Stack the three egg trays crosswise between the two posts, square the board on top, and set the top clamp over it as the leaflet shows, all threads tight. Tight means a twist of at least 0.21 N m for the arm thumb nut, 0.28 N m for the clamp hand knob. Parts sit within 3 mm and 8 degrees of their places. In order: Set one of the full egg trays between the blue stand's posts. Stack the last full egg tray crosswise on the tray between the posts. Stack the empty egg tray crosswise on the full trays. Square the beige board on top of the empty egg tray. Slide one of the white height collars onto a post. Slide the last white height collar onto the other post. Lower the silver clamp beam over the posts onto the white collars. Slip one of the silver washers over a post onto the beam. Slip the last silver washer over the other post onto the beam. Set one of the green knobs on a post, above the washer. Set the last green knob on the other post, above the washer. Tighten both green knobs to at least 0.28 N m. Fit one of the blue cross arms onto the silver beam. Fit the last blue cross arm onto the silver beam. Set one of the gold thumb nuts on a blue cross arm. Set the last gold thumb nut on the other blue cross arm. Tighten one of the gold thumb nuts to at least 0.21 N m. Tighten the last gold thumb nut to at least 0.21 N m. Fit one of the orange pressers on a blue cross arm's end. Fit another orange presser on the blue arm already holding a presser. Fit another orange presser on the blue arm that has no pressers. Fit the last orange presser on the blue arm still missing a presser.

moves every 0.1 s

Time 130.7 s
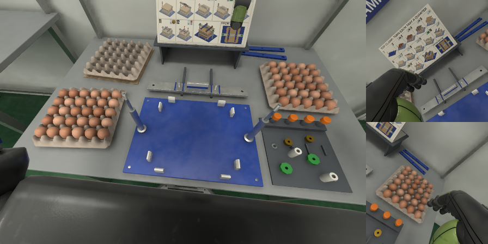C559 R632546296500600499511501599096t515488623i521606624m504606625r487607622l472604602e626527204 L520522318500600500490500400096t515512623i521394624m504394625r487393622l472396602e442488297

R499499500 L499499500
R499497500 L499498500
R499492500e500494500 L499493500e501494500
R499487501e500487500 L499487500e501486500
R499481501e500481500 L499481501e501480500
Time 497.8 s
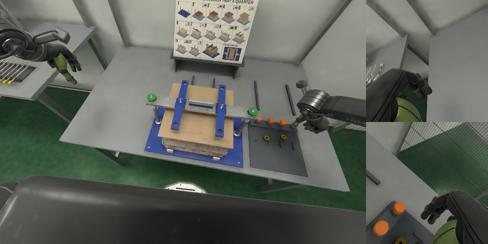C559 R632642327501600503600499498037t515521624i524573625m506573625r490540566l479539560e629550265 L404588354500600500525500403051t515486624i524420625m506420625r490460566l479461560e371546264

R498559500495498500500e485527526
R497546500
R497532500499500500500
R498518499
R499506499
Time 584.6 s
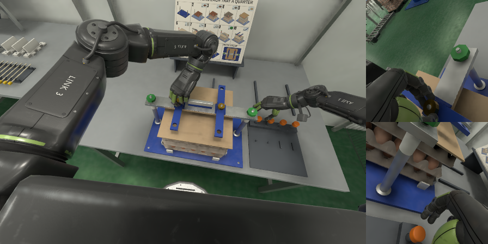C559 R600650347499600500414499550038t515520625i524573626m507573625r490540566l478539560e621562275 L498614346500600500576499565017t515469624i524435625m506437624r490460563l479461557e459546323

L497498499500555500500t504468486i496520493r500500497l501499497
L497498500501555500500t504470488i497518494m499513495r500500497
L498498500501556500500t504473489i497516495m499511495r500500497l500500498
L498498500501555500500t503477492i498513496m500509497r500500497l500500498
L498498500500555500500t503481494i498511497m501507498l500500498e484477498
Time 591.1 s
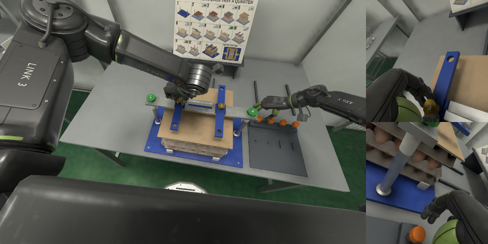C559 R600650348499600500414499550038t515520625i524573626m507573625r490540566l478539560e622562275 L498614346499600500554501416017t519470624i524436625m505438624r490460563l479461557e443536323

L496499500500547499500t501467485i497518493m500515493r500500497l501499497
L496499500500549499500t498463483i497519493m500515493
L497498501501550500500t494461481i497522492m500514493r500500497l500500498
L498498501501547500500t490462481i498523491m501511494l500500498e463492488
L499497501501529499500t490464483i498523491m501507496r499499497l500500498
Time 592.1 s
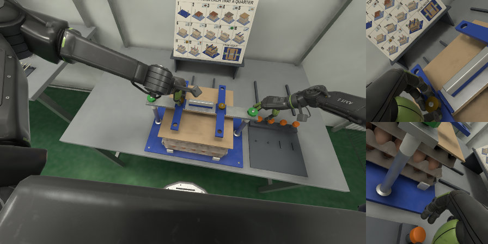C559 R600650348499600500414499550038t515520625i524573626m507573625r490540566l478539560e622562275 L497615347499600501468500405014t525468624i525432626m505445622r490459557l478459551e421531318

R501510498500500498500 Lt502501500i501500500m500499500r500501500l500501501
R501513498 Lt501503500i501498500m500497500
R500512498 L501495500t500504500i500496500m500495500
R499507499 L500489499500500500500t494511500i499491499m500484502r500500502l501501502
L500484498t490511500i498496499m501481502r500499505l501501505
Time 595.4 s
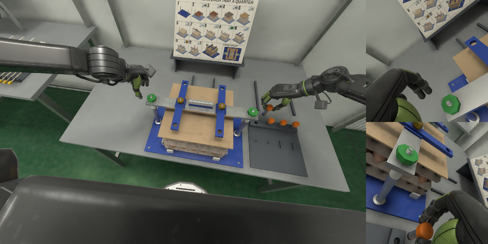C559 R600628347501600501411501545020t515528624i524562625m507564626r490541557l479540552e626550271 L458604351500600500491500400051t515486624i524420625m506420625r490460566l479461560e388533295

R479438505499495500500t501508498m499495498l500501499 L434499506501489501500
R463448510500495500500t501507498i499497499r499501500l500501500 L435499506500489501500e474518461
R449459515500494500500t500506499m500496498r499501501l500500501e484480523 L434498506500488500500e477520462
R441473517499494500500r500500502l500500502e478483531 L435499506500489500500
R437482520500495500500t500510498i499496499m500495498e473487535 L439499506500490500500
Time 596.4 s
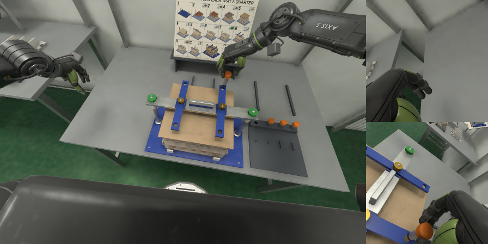C559 R544598366501600499404502528021t515527625i524563625m507564626r490543557l479541552e602535297 L402604356500600500523500403051t515486624i524420625m506420625r490460566l479461560e371546264

R436492518501495501500t500508498
R436493519501496501500t500507498i500497499r500500501l500499501
R440496518501496500500 L502498498500500500500
R446501515501496500500r500499502
R461507510500496501500t501511498i499496499m500494498
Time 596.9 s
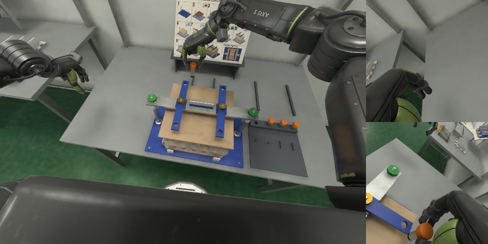C559 R510596376501600500402501520021t515527624i524563625m506564626r490543558l478541552e572539310 L402604356500600501524501403051t515486624i524420625m506420625r490460566l479461560e371546264

R483514504t501513497i499495499m500493498r500500499
R498513500501499500500t501514496m500493497l501501499
R503506499t501512497
Rt501510498m500494498r499501499l500501499
Rt500508498i499496499
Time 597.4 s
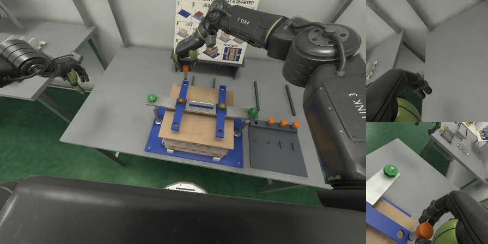C559 R506601378501600500402501518020t515528624i524563626m506564626r490543557l478542551e565543312 L402604356499600501524501403051t515486624i524420625m506420625r490460566l479461560e371546264

Rt500508498m500495498
Rt500507498i499497499l501499501
Rt500506499i500498499m500496498r500499501 L501499499
R503498497r500499502l501499502 L503499499
R504498497t501509498i499497499m500495498 L503498499
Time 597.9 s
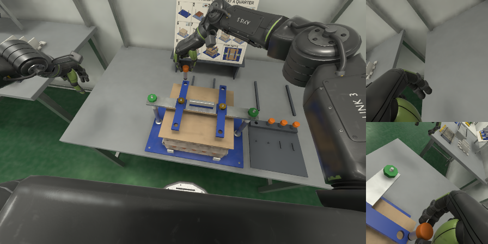C559 R506601377501600500402501517021t515527625i524563625m506564625r490542558l478541552e566543312 L402604356500600501524501403051t515486624i524420625m506420625r490460566l479461560e372546264

Rt501512497i499496499m500494498r501500500l501500500
Rr500501498l500501499
Ri499495499l500501498
hold
R501500495
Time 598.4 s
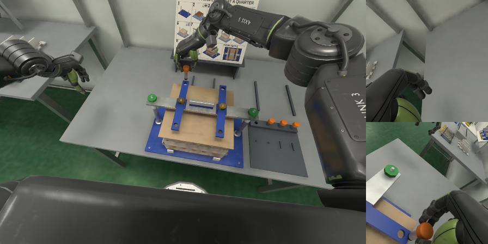C559 R506601377501600500402501518021t515528624i524563626m506564626r490543557l478542551e567543312 L403604356500600501524501403051t515486624i524420625m506420625r490460566l479461560e371546264

R501501490t500510498r500500499
R501502487t500509498i500496499
R500502487499500500500m500494498
R500502491t500508498i500497499m500495498
R499502497t500507498r500500501l500499501
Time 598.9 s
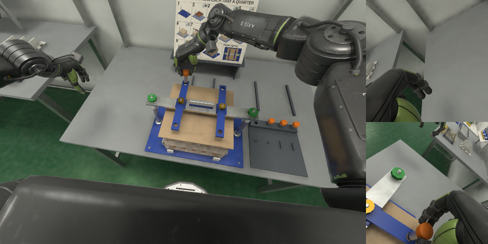C559 R506603373501600499402501518021t514527624i524562626m506564626r490543556l478542551e571541311 L403604356500600501524501403051t515486624i524420625m506420625r490460566l479461560e371546264

R499503501
R499503501r500499502l501499502
R500504499t501510498i499497499m500494498l501500501
R502504498t501513497i499495499m500493498r499500500l501500500
R502503498t501514497r500501499l500501499
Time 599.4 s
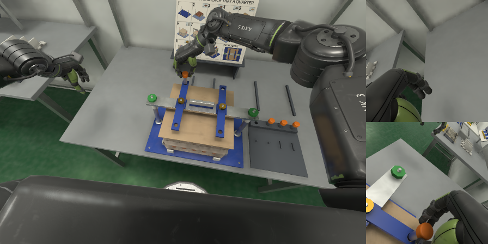C559 R505606373501600499402501518021t514527624i524562625m506564626r490542558l479541553e570543311 L403604356500600501524501403051t515486624i524420625m506420625r490460566l479461560e371546264

Rt501513497m500493497r500501498
Rt501511497l500501499
Rt501508499i499496499m500494498
Rt501505499i499498499m500496498r500500501
R501502499r500499502l501499502
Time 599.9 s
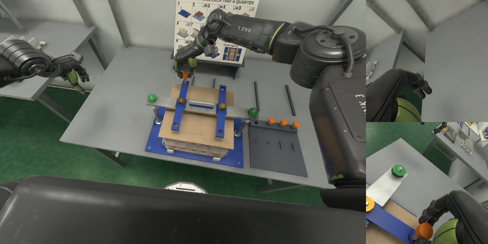C559 R505606373501600499402501518021t515527625i524562626m507564626r490543556l478542551e570543311 L403604356500600501524501403051t515486624i524420625m506420625r490460566l479461560e371546264

R501506498t500505499i499499500m500497499r500499503
R501511498r500499503l501498503
R501514498t500508498i500497499m499495498
R501514499t500507499l500500501
R501511499t501506499i500498499m500496499
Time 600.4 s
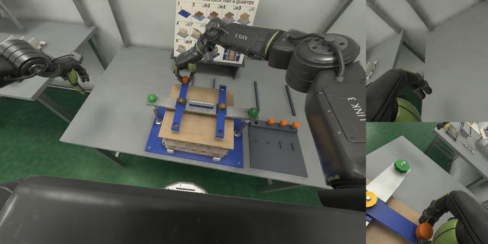C559 R506613373501600499402502518021t515527625i524563626m506564626r490542560l479540554e569547311 L403604356500600501524501403051t515486624i524420625m506420625r490460566l479461560e371546264

R501508498t501507499m500496499
R501506498t501508498i499497499r500500499
Rt500507498l501500499
Ri499497499
hold
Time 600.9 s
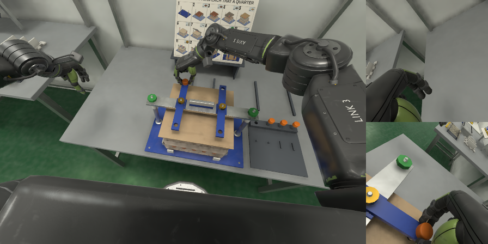C559 R506616373501600499402502518021t515527624i524563625m506564626r490542559l479540554e569549311 L403604356500600501524501403051t515486624i524420625m506420625r490460566l479461560e371546264

Rt501510498i500496499m500494498
R501499498r500501499
Rt500504499i500498500m500498499r500500499
R501498499t500499500i499501500m500501500r500499500
Rt500497500i499503500m500503500r500500501
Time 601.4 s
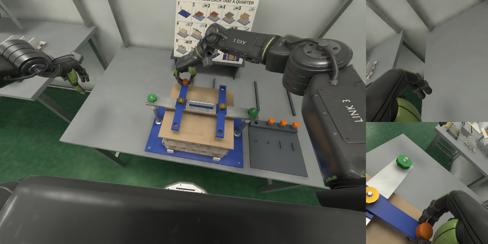C559 R506616373501600499402502518023t515526625i524564626m506565626r490541559l479540553e569549311 L403604356500600501524501403051t515486624i524420625m506420625r490460566l479461560e371546264

Rt500495500i500505500m500505500
R501493498t500492500i500510500m500510500r500500502l500500502
R501485498t500495500i500508500m500507500r500498503l500499504
R501473498500501500500t500498500r500498504
R503464498500502500500m500500499l500499504
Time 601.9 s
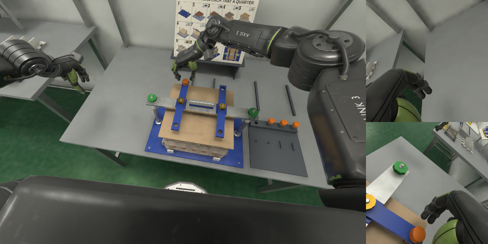C559 R506608373501600499402501519039t515520625i523573626m506574626r490540563l479539557e570545311 L403604356500600501524501403051t515486624i524420625m506420625r490460566l479461560e371546264

R521467494500503500500r500500502l500500502
R543478489500504500500r500500502l500500502
R559492486500505500500e550485482
R564503484500505501500r500500502
R562509484500504501500
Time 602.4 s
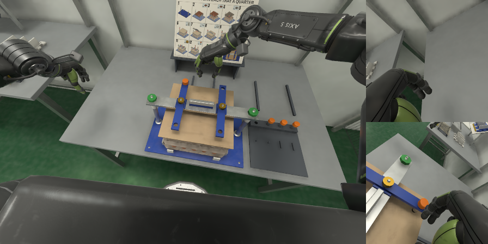C559 R531601367500600500404500527038t515520625i523574626m506573625r490540566l478539560e591536304 L403603356500600501524501403051t515486624i524420625m506420625r490460566l479461560e371546264

R561512484500504500500
R562513484499504500500
R562514484499504500500
R562513484500504500500
R563513485500504500500
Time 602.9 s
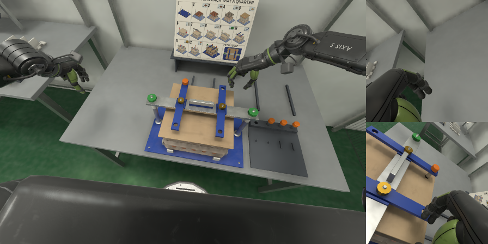C559 R564609359500600500406500534038t515520625i523574626m506573625r490540566l478539560e613540288 L402604356500600501524501403051t515486624i524420625m506420625r490460566l479461560e371546264

R562513485500504500500
R562513484500504500500
R562513484500504500500
R562515485500504500500
R559519486500504500500
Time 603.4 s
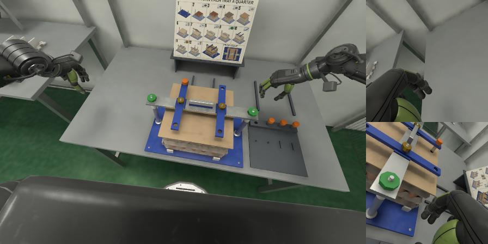C559 R598617351500600500409500541038t515520625i523574626m506573625r490540566l478539560e625546274 L402603356500600501524501403051t515486624i524420625m506420625r490460566l479461560e371546265

R556524486500504500500
R546536488500505500500
R533547491500505499500e497522504
R518551495500504499500e492523510
R506547498500503500500
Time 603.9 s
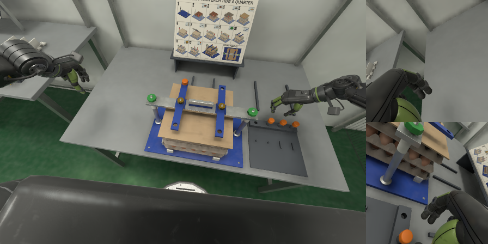C559 R617641346500600499413500549038t515520625i523574626m506573625r490540566l478539560e625557273 L402604356499600501524501403051t515486624i524420625m506420625r490460566l479461560e371546265

R499536499501502500500
R499524499
R500511499
R499503499
hold
hold
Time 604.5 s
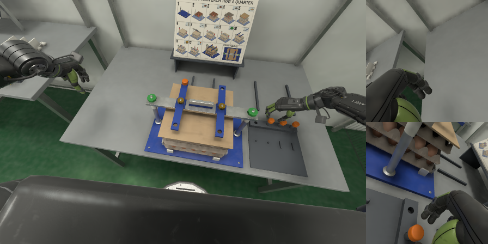C559 R616650346500600500413500550038t515520625i523574626m506573625r490540566l478539560e622565275 L402604356500600501524501403051t515486624i524420625m506420625r490460566l479461560e371546265

hold
hold
hold
R500499500
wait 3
R499505496500501499500
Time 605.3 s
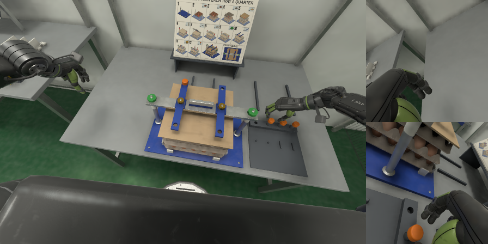C559 R616650346500600500413500550038t515520625i523574626m506573625r490540566l478539560e622565275 L402604356499600501524501403051t515486624i524420625m506420625r490460566l479461560e371546265

R498510494500501498500
R499513495
R500513497
R500509499
hold
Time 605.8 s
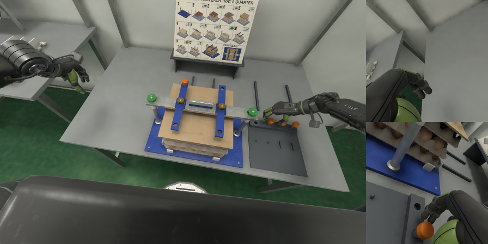C559 R616656345502600500414501550038t515520625i523574626m506573625r490540566l478539560e621568275 L402604356500600501524501403051t515486624i524420625m506420625r490460566l479461560e371546265

hold
hold
Rt500506500i500495500m500490500
hold
Ri500495500m500495500
Rt500505500i500494500m500497500
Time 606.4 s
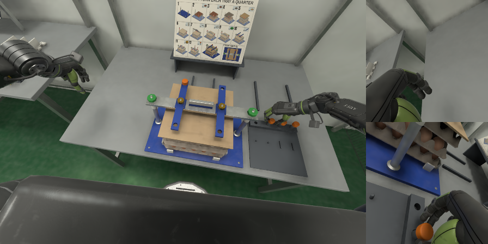C559 R616656345502600500414501550027t515525625i523568626m506566625r490540566l478539560e621568275 L402604356500600501524501403051t515486624i524420625m506420625r490460566l479461560e371546265

Rt500505500i500495500m500499500
Rt500501500i500499500m500499500
Rt501508498i500498499m500495498r500500499l501500499
Rt502516495i499494498m499491496r500500497l501500497
Rt502521493i499491497m499489495
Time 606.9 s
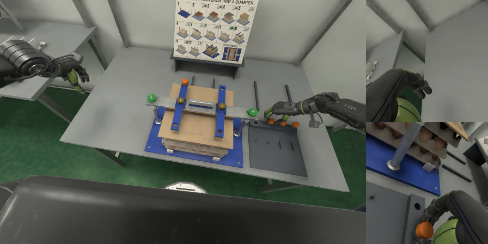C559 R616656345502600500414501550021t516529624i523564625m506565625r490540564l479539558e621568275 L402604356500600501524501403051t515486624i524420625m506420625r490460566l479461560e371546265

Ri499491497m499488495r500500497
R500494499t500514496i499493498m500490497r500500497l500500498
R500486499l500500498
R500476499r500500497l500500498
R500466499500499500500r500500497l501501498
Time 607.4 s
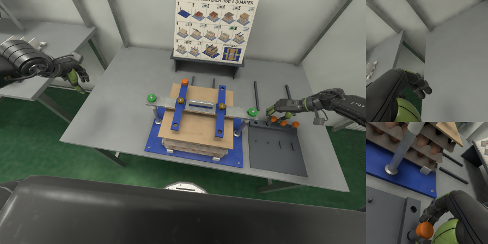C559 R616650344502600500414501550020t515529624i523564625m506565626r491540560l479540555e623564274 L402604356499600501524501403051t515486624i524420625m506420625r490460566l479461560e371546265

R499453499500497500500t500516495i499493498m500489496l501501498
R499441499499495500500t500517495i499492498m500489495r500501497l500501498
R499434499499495500500t501519494i499491498m499488495l500500498
R497431499500494500500m499488495r499501498l500501498
R490433497500494500500t501518495i499492498r499501499l500501499e504472491
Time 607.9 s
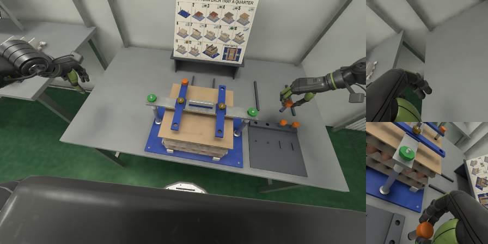C559 R615617345502600501409501542020t515529624i524563625m506564625r490541557l479541551e628549267 L402604356499600501524501403051t515486624i524420625m506420625r490460566l479461560e371546265

R478436495499493500500t501516495i499493498m500489496e502474494
R463446492499493500500t500515496i499494498m500490496r500502499e501478495
R449460490500493500500t500514496i499495498m500491496e500483497
R440475489500493500500t500513496
R435487488499493500500t500512497i499496499m500492497
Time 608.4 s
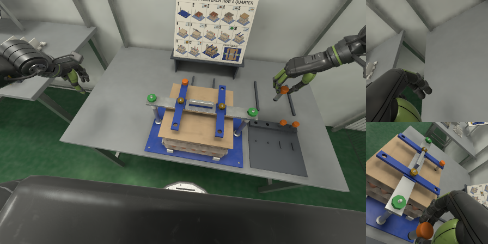C559 R589595340502600500405502530020t515528624i524563625m506564625r490542556l479542551e629538264 L402604356500600501524501403051t515486624i524420625m506420625r490460566l479461560e371546265

R433495488499494501500t500513497m500491497
R433499487500494501500t501516495i499494498m499490496
R432500487500494501500e487490521
R432500487500495500500t501515495i499495498m499491496e483487525
R432499487500495500500t500515496e478488530
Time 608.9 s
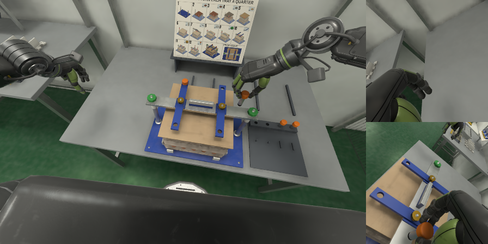C559 R552595334503600499402503519020t515529624i523563625m506564625r490542556l479542551e623533274 L402604356500600501524501403051t515486624i524420625m506420625r490460566l479461560e371546265

R433499487500494501500t501517495i499493498m500489496e474488532
R433500487501494501500t501520494i499492498m500488495
R433500486501495501500t501521493i499491498
R433500487500495501500
R434501487500494501500t501520494
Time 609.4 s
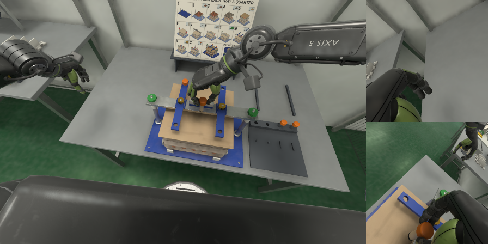C559 R516595328502600499400502508020t515529624i524563625m506564625r490542556l479542551e605526293 L402604356500600501524501403051t515486624i524420625m506420625r490460566l479461560e371546265

R438504488500494501500t501519494i499493497
R445507489501495501500t501518495i499493498
R462512492501496501500t501516495i499494498m500490496
R483516496t501516496
R498514500500499501500t501515496i499495498
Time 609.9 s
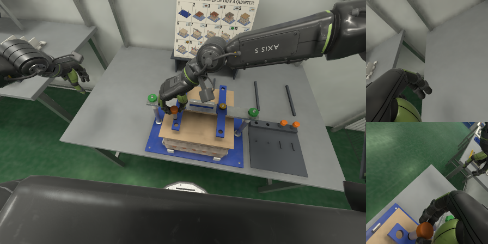C559 R495602324502600500400502501020t515528624i524563625m507564625r490542556l479542551e585526304 L403604356500600501524501403051t515486624i524420625m506420625r490460566l479461560e372546265

hold
R502500499t501515496i499495499
hold
Rt501517496
R501498497501500500500
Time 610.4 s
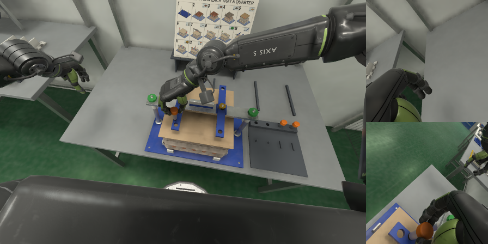C559 R495603324501600500400501501020t515528624i524563625m507564625r490542556l479542551e585527305 L403604356500600501524501403051t515486624i524420625m506420625r490460566l479461560e371546265

R501497495502500499500t501515496
R502497492t501512497i499496499m499492497
R503498488t500510497i499497499m499493497
R504499487t500508498i500498499m500494498
R504500489t500507498
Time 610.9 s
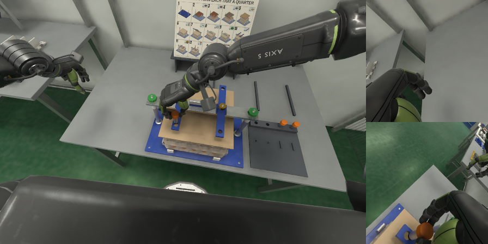C559 R496602320502600501400502501021t515528625i524563625m506564625r490542556l479542551e585523303 L403604356500600501524501403051t515486624i524420625m506420625r490460566l479461560e371546265

R502501493t500509497m500493497
R500502497t501511497i499497499m500492497
R499503500t501514496i499496499m499491496
R499503501t501519494i499493498m499489495
R499503500t501521494i499492498m499488495
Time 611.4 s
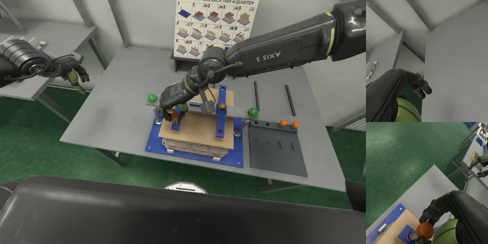C559 R495604319502600501400502501020t515528624i524563625m506564625r490542556l479542551e584523303 L403604356500600501524501403051t515486624i524420625m506420625r490460566l479461560e371546265

R500504499
R501504499m500488495
hold
Rt501517495i499493498m500489496
R501499498t501516495i499494498m500490496
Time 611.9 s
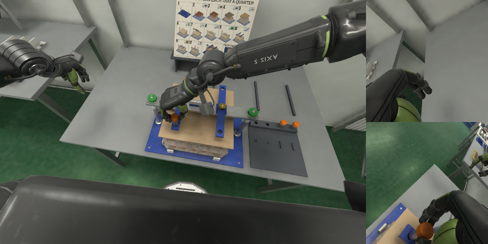C559 R495606319502600501400502501020t515529624i524563625m506564625r490542556l479542551e583524304 L403604356500600501524501403051t515486624i524420625m506420625r490460566l479461560e371546265

Rt501514496i499495498m500491496
R501501499t501512497i499496499m500492497
R502505499m499491497
R502510499t500513497
R501514498
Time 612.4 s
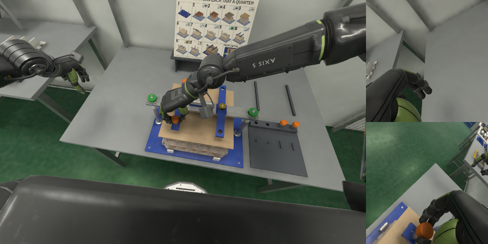C559 R495610319502600501400502501020t515528624i524563625m506564626r490542556l479542551e583525305 L403604356500600501524501403051t515486624i524420625m506420625r490460566l479461560e371546265

R501514499
R501512499t500511497i499496499m500492496
R501510499t500510497i499497499m500492497
R501507499
R501503499m500493497
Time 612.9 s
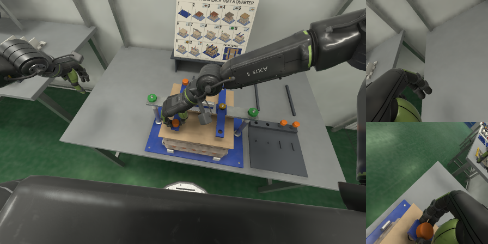C559 R496616319502600501400502501021t515528624i523563625m506564625r490542556l479542551e581528306 L403604356500600501524501403051t515486624i524420625m506420625r490460566l479461560e371546265

Rt501513497i500496499m500492497
R501499498t501515496i499495499m500490496
Rt501517495i499494498
Rt501516495
Rt500515496i499495498
R501499499
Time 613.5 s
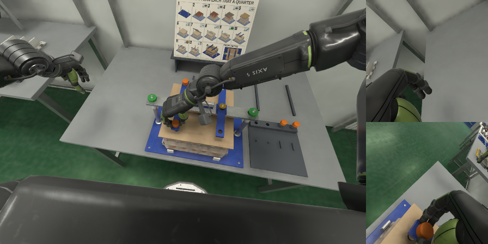C559 R496616319502600501400502501020t515528624i523563625m506564625r490542556l479542551e581528306 L403604356500600501524501403051t515486624i524420625m506420625r490460566l479461560e371546265

hold
R502499499t501517495i499494498
Rm500489495
hold
hold
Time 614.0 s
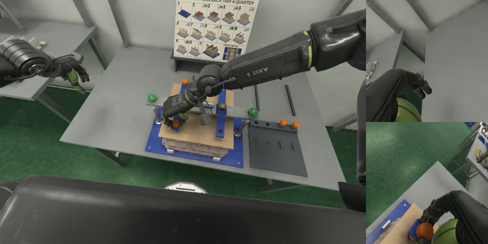C559 R496616319502600501400502501020t515528624i523563625m506564625r490542556l479542551e582528306 L403604356500600501524501403051t515486624i524420625m506420625r490460566l479461560e371546265

Rt500509498i500497499m500495498
Rt500501500i500501500m499500500
Rt500498500i500502500m500502500
R501497498t500496500i500504500m500504500
R500492499t500492500i500508501m500509500r500499502l500499502
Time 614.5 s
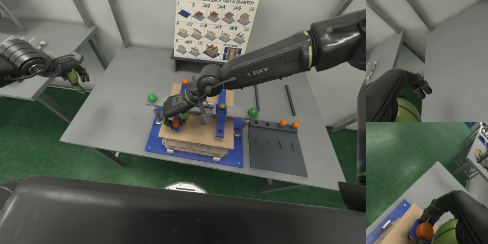C559 R496616319502600501400502501025t515526624i523565625m506566625r490542556l479542551e582528306 L403604356500600501524501403051t515486624i524420625m506420625r490460566l479461560e371546265

R500484499i500508501m500508500r500497503l500499504
R501472499500502500500t500496500m500505500r500498506l500499503
R506463499500504500500r500499504l501499505
R525466503500507500500r500500503
R546475507500510501500r500500502l500499504
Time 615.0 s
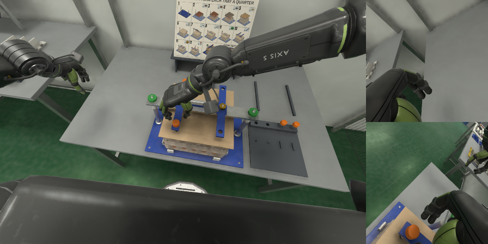C559 R500601320502600501400502507039t514520624i523573626m506574625r490540562l479540557e588520300 L403604356500600501524501403051t515486624i524420625m506420625r490460566l479461560e372546265

R560488510500511501500r500500502l500500502
R564498511500510500500r500500502
R565504511499509500500r500500502l500500501
R564505511499508500500r500500502
R563506511500508499500
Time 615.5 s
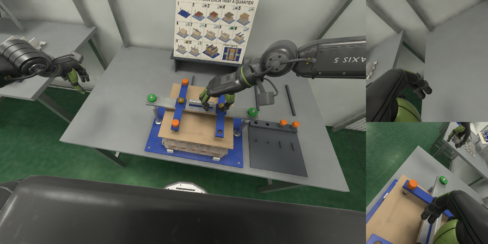C559 R533600326501600500403501525039t514520624i523573626m506574625r490540565l478539560e615525282 L402604356500600501524501403051t515486624i524420625m506420625r490460566l479461560e371546265

R563506511500508499500
R563506511500508500500
R565507511500509500500
R564506511500509500500
R564506511500509500500
